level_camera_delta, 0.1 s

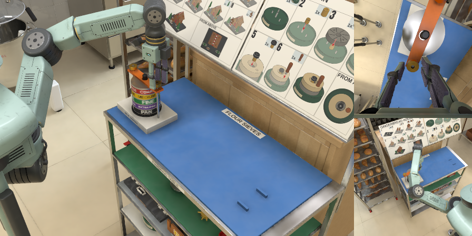R -66 764 1151, 0 100 0, 53 0 85, 40. Camera 962, 0 63 78, 100 0 0

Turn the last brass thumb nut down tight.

R500500500500500500460
